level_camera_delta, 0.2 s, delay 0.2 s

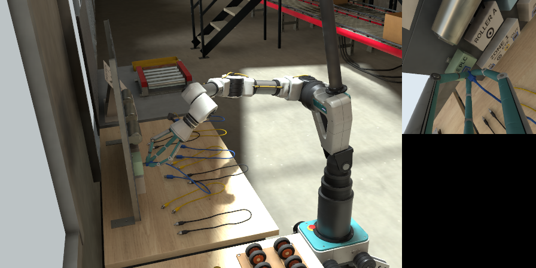R -244 772 1411, -75 63 -19, 61 78 18, 9, tips 0 -6 198, 12 6 199, -11 5 199. Base. Camera 986, -3 43 90, 100 7 0

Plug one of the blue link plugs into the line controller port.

R493499500500500500491t500504499i481496493m519495493 B500500500
